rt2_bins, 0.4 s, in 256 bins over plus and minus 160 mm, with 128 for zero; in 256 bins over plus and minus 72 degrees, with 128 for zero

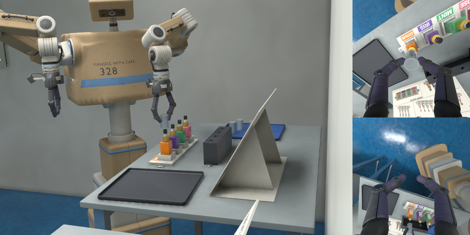R 269 -326 1071, 0 0 -100, -92 40 0, 23, tips 0 -20 146, 0 20 146. L 421 38 1023, 0 0 -100, -34 94 0, 26, tips 0 22 146, 0 -20 146. Base. Camera 1822 -567 1357, -88 41 -21, 43 90 -5

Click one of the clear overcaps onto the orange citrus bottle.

0 128 128 128 128 128 128 209 128 128 128 128 128 128 128 129 118 128 128 128 232 128 128 128 128 128 128 128 128 128
